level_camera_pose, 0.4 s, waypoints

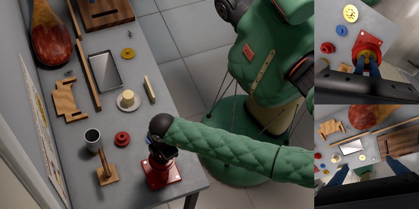R -237 1094 1142, 0 100 0, -26 0 97, 110. L 32 1299 565, 0 100 0, 57 0 -82, 15. Camera 1439, 1 86 51, 100 -1 0
R441773535500600500474500597110 L508825391500600500557500418015

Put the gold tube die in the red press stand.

R441774535 L508824391500600500557500418025
